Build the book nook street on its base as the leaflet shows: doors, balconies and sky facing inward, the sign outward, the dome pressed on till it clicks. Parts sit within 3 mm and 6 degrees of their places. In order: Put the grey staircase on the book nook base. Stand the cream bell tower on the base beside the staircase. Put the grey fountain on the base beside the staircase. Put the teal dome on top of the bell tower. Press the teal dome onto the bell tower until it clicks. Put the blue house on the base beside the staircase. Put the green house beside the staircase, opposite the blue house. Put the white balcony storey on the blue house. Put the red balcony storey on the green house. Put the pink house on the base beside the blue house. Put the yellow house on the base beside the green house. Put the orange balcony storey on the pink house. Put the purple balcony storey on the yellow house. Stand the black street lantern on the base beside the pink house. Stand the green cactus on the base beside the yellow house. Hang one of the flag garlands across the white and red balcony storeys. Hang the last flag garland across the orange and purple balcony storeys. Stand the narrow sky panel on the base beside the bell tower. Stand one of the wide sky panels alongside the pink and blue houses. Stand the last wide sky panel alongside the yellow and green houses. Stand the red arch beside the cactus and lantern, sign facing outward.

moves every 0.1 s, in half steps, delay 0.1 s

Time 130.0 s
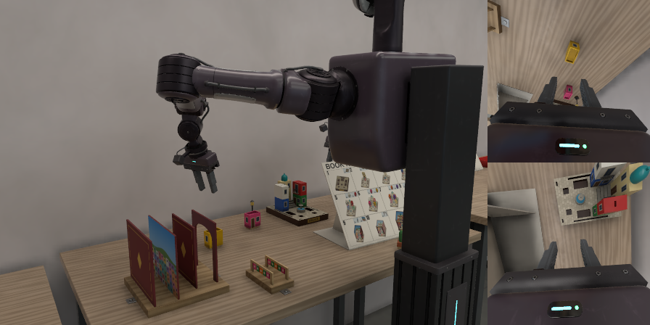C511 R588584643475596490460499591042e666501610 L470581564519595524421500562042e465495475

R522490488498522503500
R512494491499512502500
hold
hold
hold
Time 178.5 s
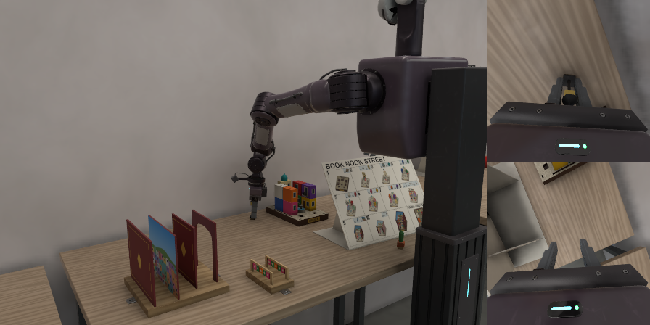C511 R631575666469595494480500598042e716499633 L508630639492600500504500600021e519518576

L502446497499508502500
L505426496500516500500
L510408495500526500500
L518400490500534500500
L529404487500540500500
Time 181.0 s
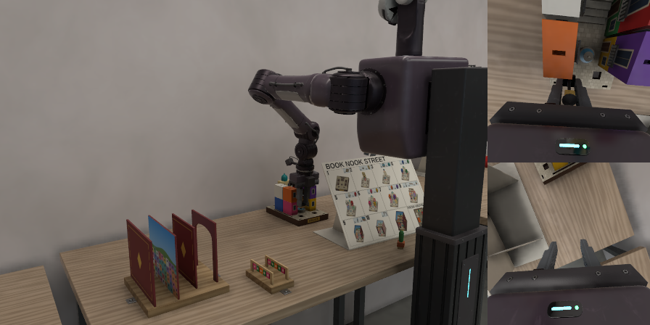C511 R631575666469595494480500598042e716498634 L555616626496600507586500552021e518501577

L499524497
L499512497
hold
L499498497
hold
L499500497
L498506496
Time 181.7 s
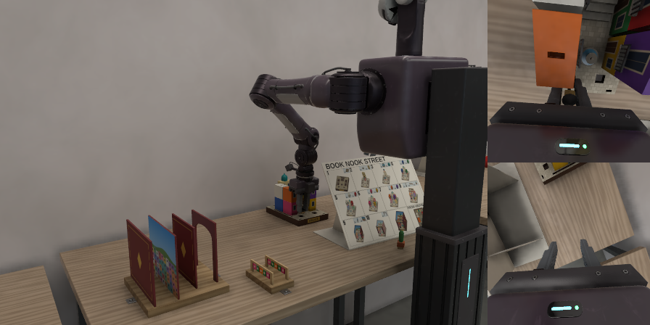C511 R631575666469595494480500598042e716498634 L555620626496600508586500552021e519504578

L496510495
L498512496e500522500
L499514497e496528495
L497514498e498528496
L498512499e499522497
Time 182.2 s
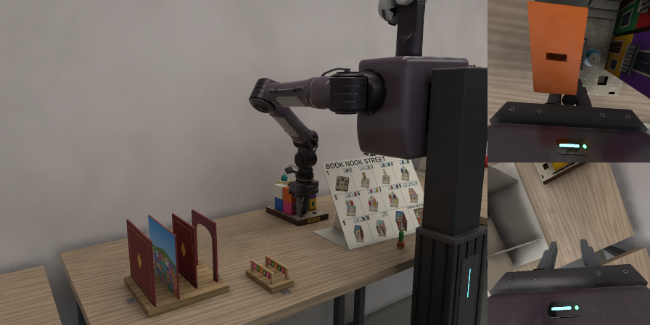C511 R631575666469595494480500598042e716498634 L555623626496600507586500552021e518508577

L499510497
R499498497
hold
hold
L499500497500500500511
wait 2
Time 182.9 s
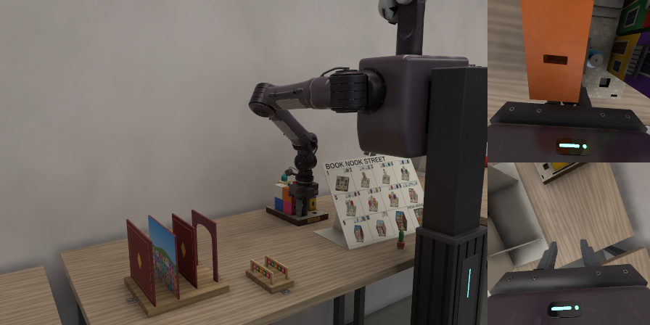C511 R631575666469595494480500598042e716498634 L555625626496600508586500552021e518511576

hold
hold
L499498497
R499490497 L499492497
R499476497 L499480497
R498456496 L499468497
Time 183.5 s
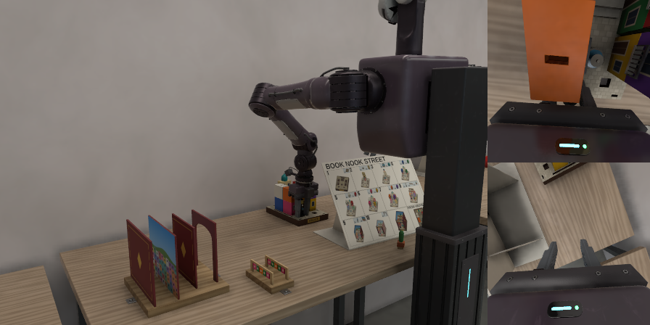C511 R631574666469595494480500598042e716498634 L554625626496600507586500552032e518511576

R497438498 L499460497
R496438500 L499456497
R497454498 L499452497
R499474497 L500446500500500500522
R499488497 L499438497
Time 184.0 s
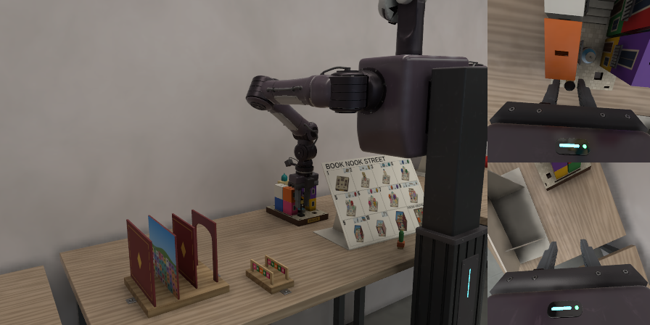C511 R630561666469595494480500598042e716496634 L554614626496600508586500552032e515505574

L494436487
R499498497 L483446471
L468460449e468468457
L452474423e456472435
L439482405
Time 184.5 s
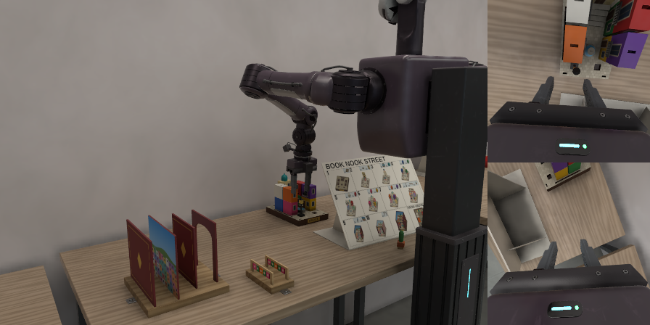C511 R630560666469595494480500598042e715495634 L551600620495600508586500552054e509495567

L434490398
L435496396
L439500398
L444500408e472522386
L453500424e481524394
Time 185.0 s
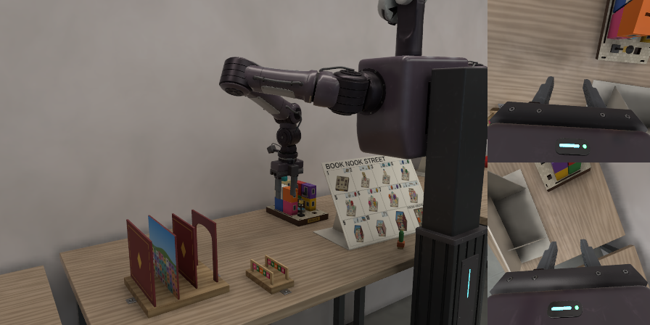C511 R630559666469595494480500598042e715496634 L534597594496600508586500552054e495493537

L465500443
L477500462
L487498480
hold
hold
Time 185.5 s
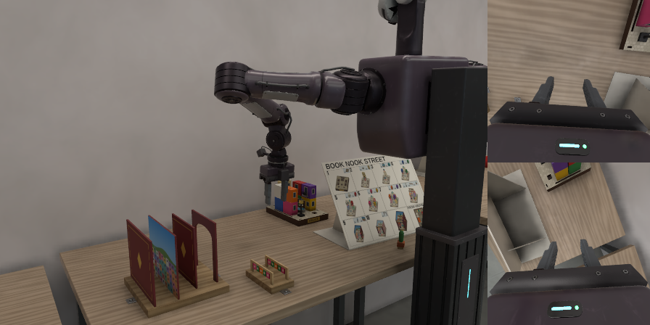C511 R630559666469595494480500598042e715495634 L525597580496600508586500552054e493497517

L501500498
hold
hold
B499500500
B493500500
B482500500
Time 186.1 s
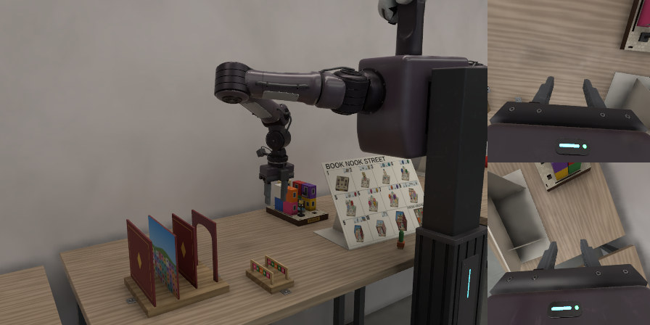C511 R630559666469595494480500598042e715495634 L525597580496600507586500552054e493497517

B468500500
B456500500
B447500500
B441500500
B439500500
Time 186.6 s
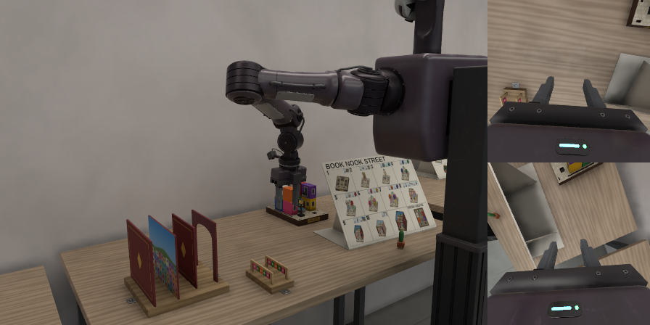C511 R642559647469595494480500598042e729496612 L537597561495600508586500552054e507497495

B439500500
B442499500
B448499500
B457500500
B467500500
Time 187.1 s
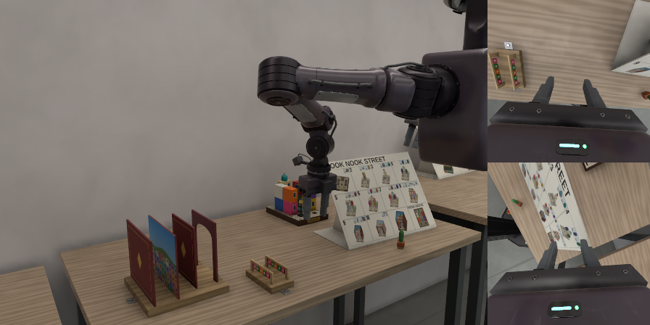C511 R657559623469595494480500598042e742495591 L552597536496600508586500552054e520497474

B480500500
B493500500
hold
hold
hold
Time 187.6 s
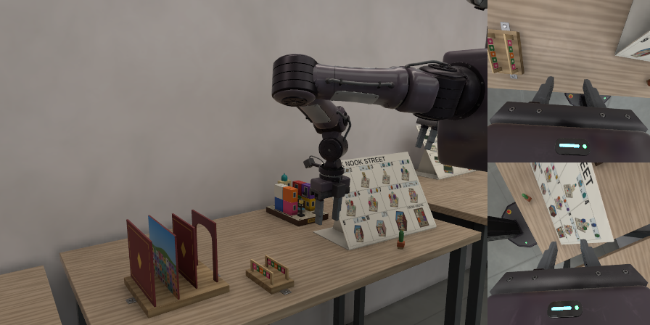C511 R662559615469595494480500598042e747495583 L557597528496600508586500552054e526497466

hold
hold
hold
hold
hold
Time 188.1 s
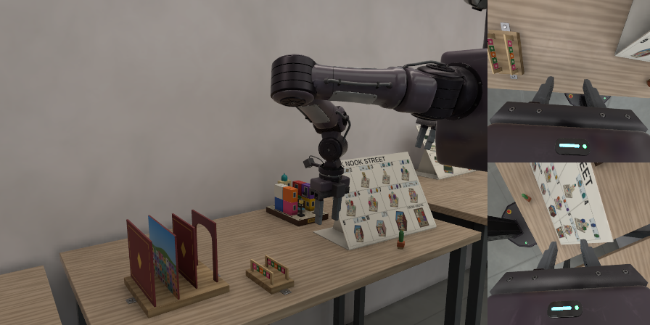C511 R663559614469595494480500598042e748495582 L557597528495600508586500552054e525497466

hold
L512500503500502500500
L530502509502506501500
L551506520502514501500
L571510530502524501500
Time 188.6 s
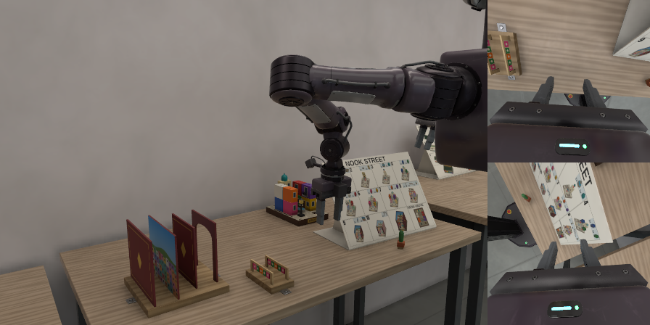C511 R662559615469595494480500598042e748495582 L560598530495600508587500550054e525497469

L586512540503534502500
L596512543506540501500e524500609
L597512541506544501500
L593512539506548501500
L593512539506548499500
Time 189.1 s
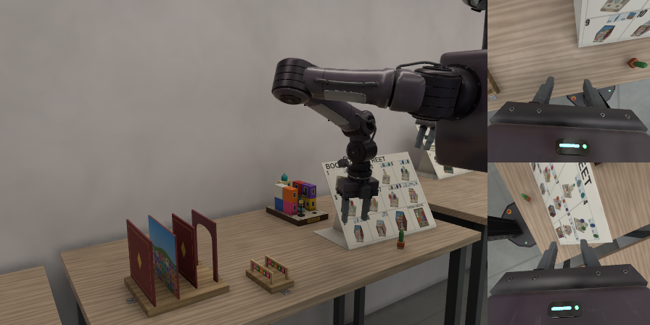C511 R662560615470595494480500598042e748496582 L583601541497599512598501519054e530498496

L592514541506548499500
L594514542507548497500e552514579
L593514539507546497500e557512575
L590516537506540499500
L585516534506532499500
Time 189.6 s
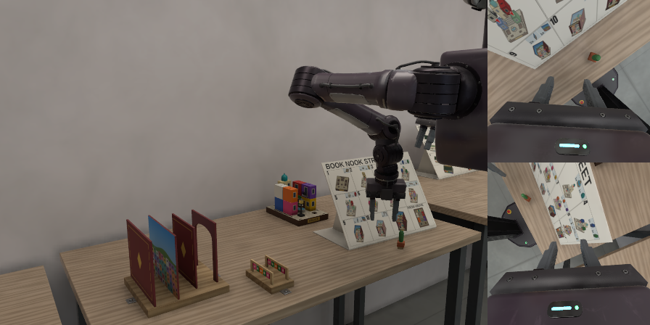C511 R662559615469595494480500598042e748495582 L609605553505598517597500474054e544501519

L567516528504522498500
L545518519504514498500
L522520507501508498500
L507520500
L499512497
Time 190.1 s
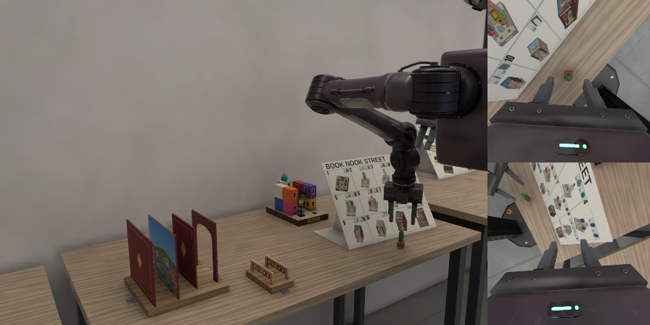C511 R663559615469595494480500598042e748495582 L625611560509598518589500455054e556507530

hold
hold
hold
L498528499502500501488
L498556499
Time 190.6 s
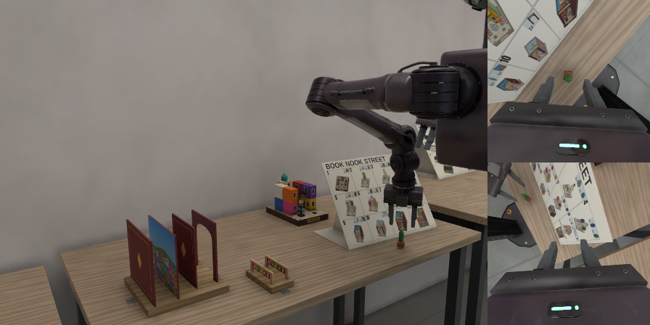C511 R662559615469595494480500598042e748495582 L625613560509598518589500455054e556508530

L499562497
L499550497
L499540497501500498500
L499532497
L499518497
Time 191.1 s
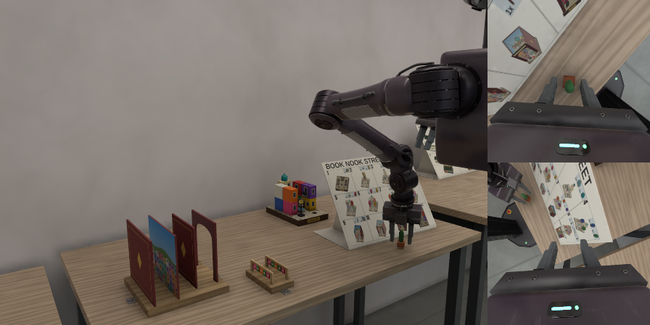C511 R662559615469595494480500598042e748495582 L625628560509598519589500455042e558518530

hold
hold
L499498497500500500460
L499498497500500500460
L501498498500500500460
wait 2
L499498497500500500466
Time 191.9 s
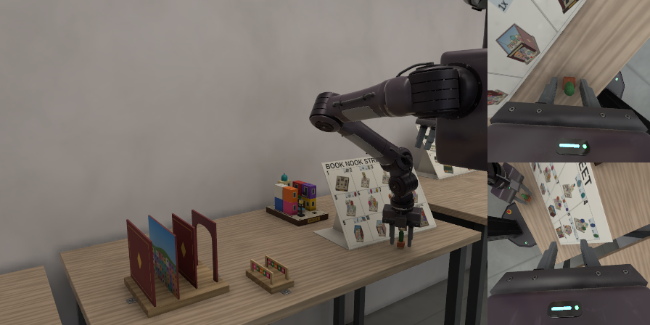C511 R662559615469595494480500598042e748495582 L625629560509598518589500455034e559518531

hold
hold
L499500497
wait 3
L499488497
L496476495
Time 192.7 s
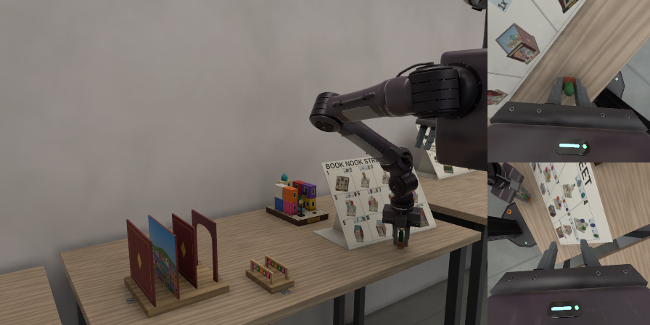C511 R662559615469595494480500598042e748495582 L625629560509598518589500455021e559518531

L485470490
L468470483e472470485
L443470471e452462468
L420468462e434458447
L404470454e424456429
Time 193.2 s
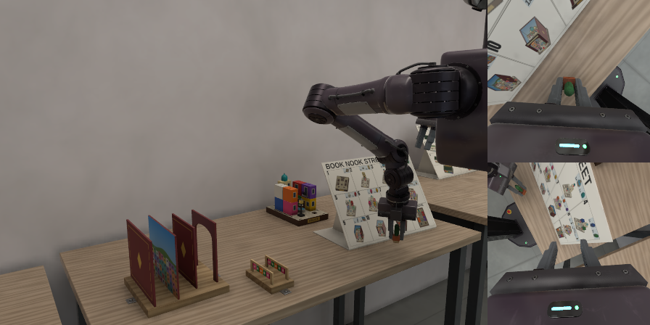C511 R663560615469595494480500598042e748495582 L618622556509598519589500455021e552511526

L399470451e419472403
L399470451e417492380
L397472450e430502362
L395474449e447508351
L397474450e463500355
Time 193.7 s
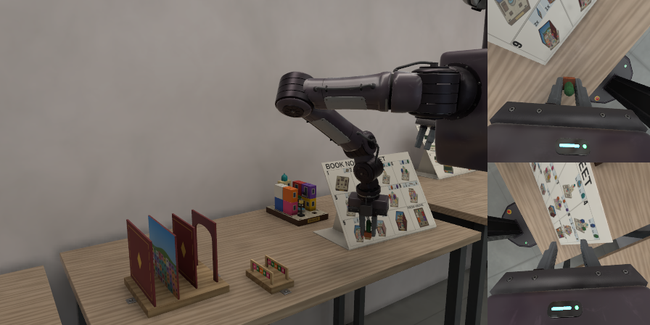C511 R662559615469595494480500598042e748495582 L591613544510598519589500455021e530505497

Re496498502 L399474451e480498358
L402474453
L417478460
L434482470
L454490479
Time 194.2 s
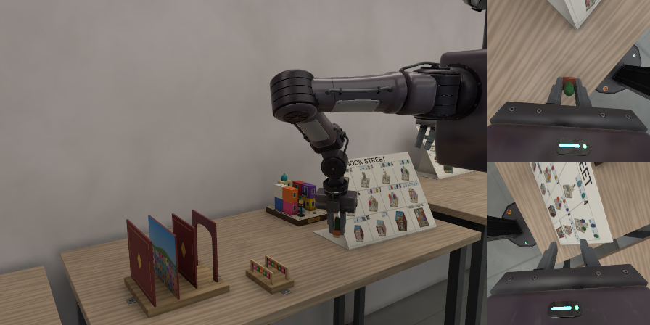C511 R662559615469595494480500598042e748495582 L564606531510598519589500455021e526505460

L475492487
L488496493
hold
hold
hold
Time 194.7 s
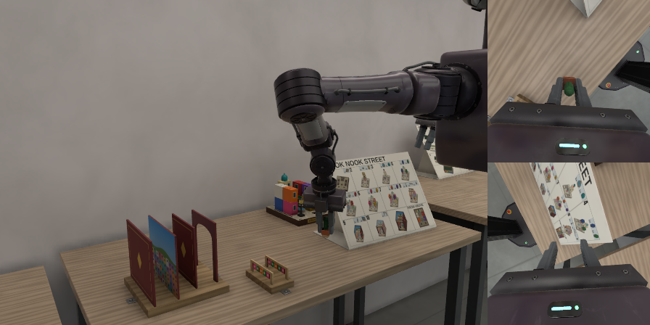C511 R662559615469595494480500598042e748495582 L557605528509598518589500455021e527505452

L501498498 B502500500
B508500500
B517500500
B525500500
B533500500
B540500500
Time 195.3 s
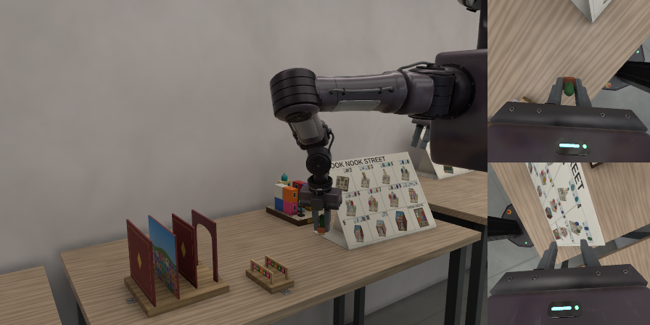C511 R659559620469595494480500598042e744495588 L554605533509598519589500455021e523505458

B545500500
B548500500
B550500500
B550500500
B549500500
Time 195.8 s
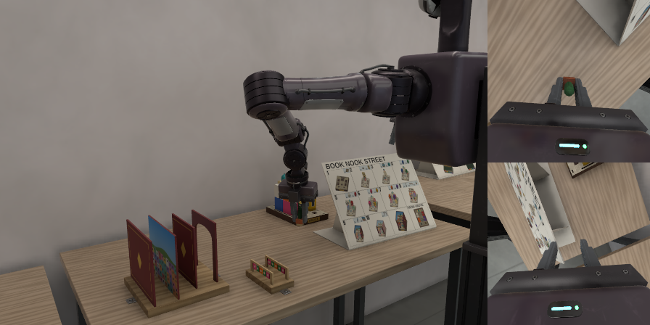C511 R646559641470595494480500598042e731495609 L541605555509598518589500455021e510505479

B547500500
B542500500
B536500500
L502498497502500501500 B530500500
B522500500
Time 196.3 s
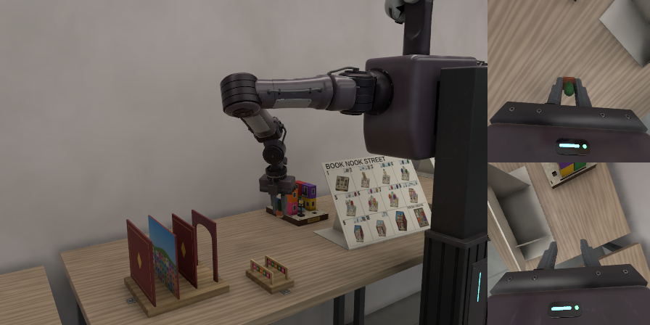C511 R632560662470595494480500598042e718495629 L528605576510598518589500455021e497505499

B513500500
hold
hold
hold
hold
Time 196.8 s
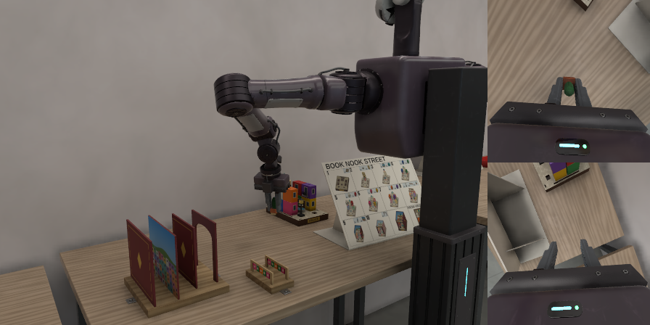C511 R629559667469595494480500598042e715496635 L524605581509598519589500455021e494505505

hold
hold
hold
hold
L502496497
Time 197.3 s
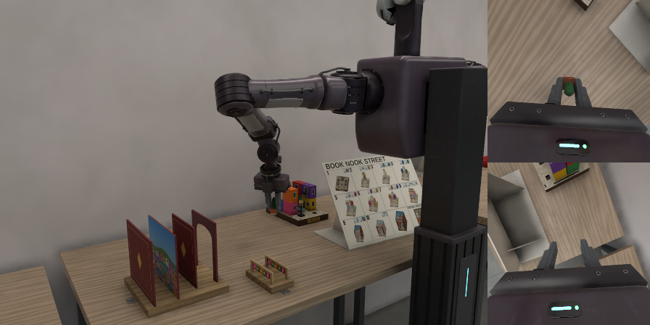C511 R629560668470595494480500598042e715495635 L524605581509598519589500455021e494505505

L501486498500498500500
L503472502500496500500
L511454512500490500500
R501500498 L522440525500482500500
L539440543500472500500
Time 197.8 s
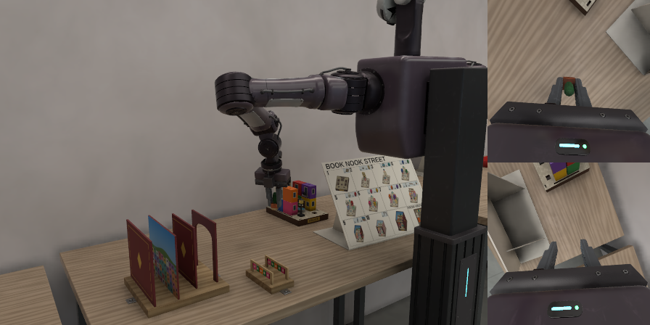C511 R629559667469595494480500598042e715495635 L525599582508598519591500459021e494504505

L552448561500466500500
L560464570500462500500e496468623
L564476575500458500500
L563486577500456500500
L564492575501456498500
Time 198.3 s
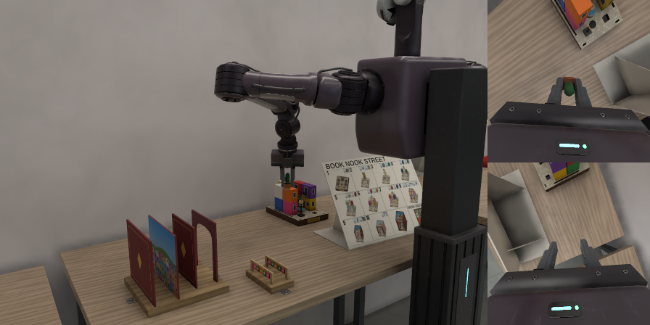C511 R629560668470595494480500598042e715496635 L539587599501598521600501490021e493497531

L565496574501456498500
L567500575500456500500
L566504576500456500500e570500619
L566506576502460501500e580484606
L561510569503468499500e578488586
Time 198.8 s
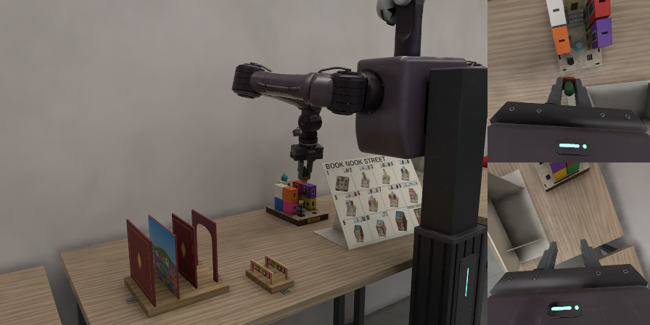C511 R629559668469595494480500598042e715495635 L559587623493598519594500535021e511494571

L553514559503476499500
L535526538501484498500
L518540521501490498500
L505554508
L501564498
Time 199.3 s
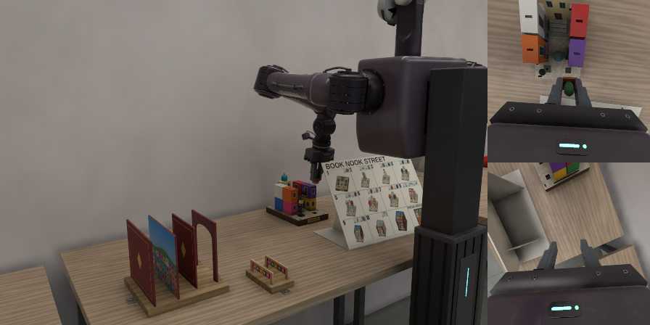C511 R630560668469595494480500598042e715495635 L569593636490598518586500551021e522498582

L500562496
L499552497
L499546497
L499542497
L499540497
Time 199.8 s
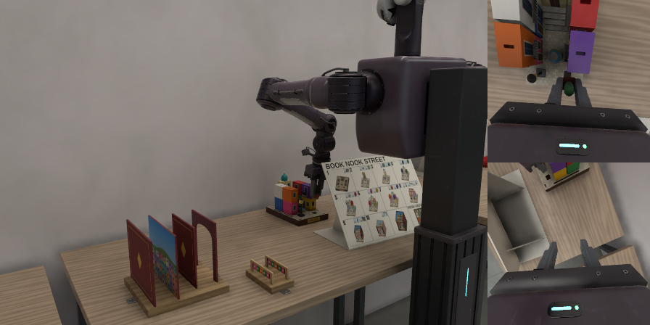C511 R630560668469595494480500598042e715495635 L569609636490598518586500551021e524507583

L499538497
L499534497
L499524497
L499512497
hold
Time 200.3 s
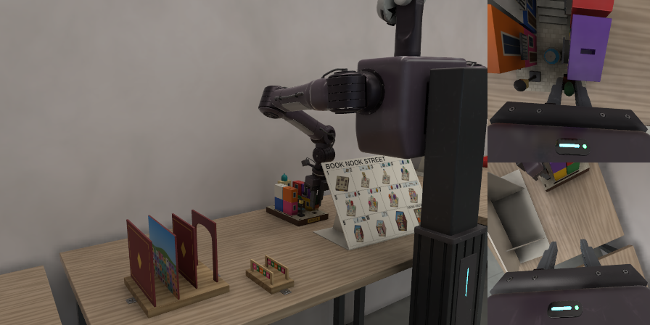C511 R630560668469595494480500598042e715495635 L569619636490598518586500551021e526513584

hold
hold
L497500498
L497502498
L497504498
L497504498
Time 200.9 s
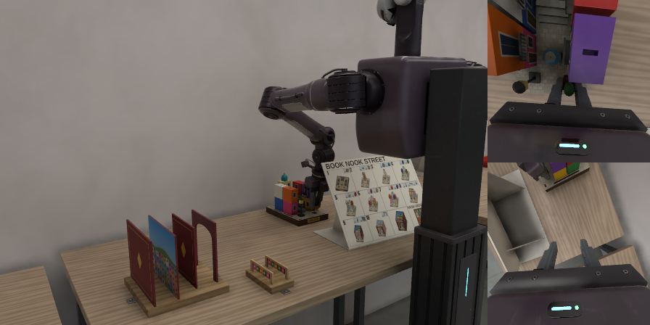C511 R630560668469595494480500598042e715495635 L569620636490598518586500551021e526514584

L497508498
L498512496
L499512497
L501512498
L499510497
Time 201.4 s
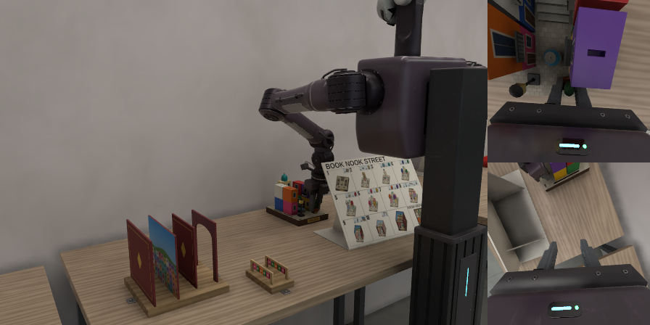C511 R630560668469595494480500598042e715495635 L568623636490598518586500551021e526515584

hold
hold
hold
L499498497499500502511
hold
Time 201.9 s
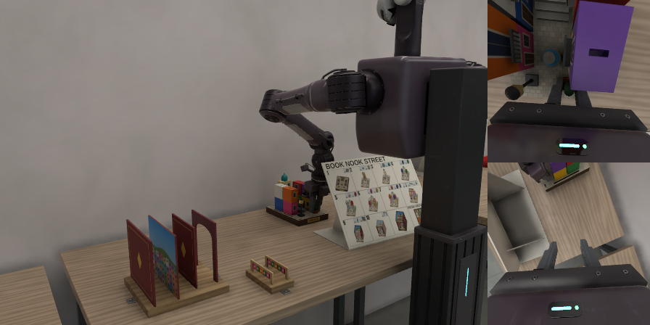C511 R630560668469595494480500598042e715495635 L568624636490598518586500551021e526516584

hold
hold
hold
hold
L499492497
L499480497
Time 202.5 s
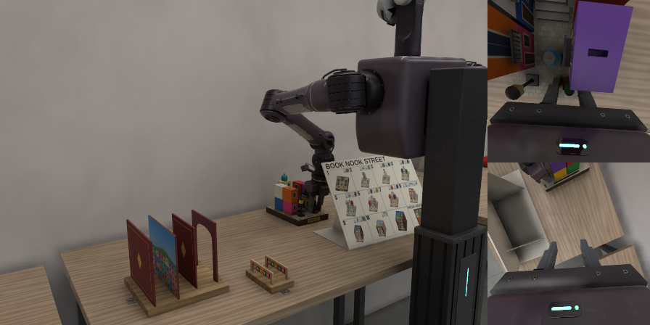C511 R630560668469595494480500598042e715495635 L568624636489598517586501551032e527516584

L499468497
L499462497
L499454497
L501446498
L498440496
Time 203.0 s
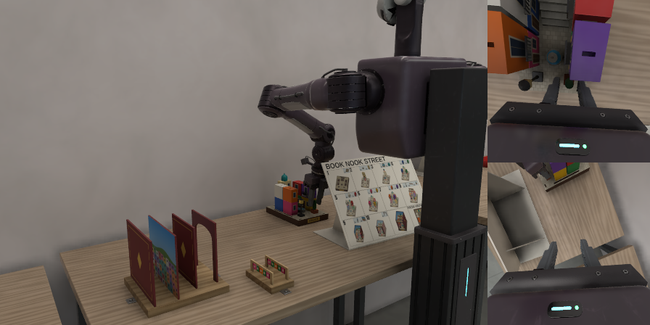C511 R630560668469595494480500598042e715495635 L568616636489598518586500551032e525511584

L494436491
L482438477
L464446456
L447458434
L433470418
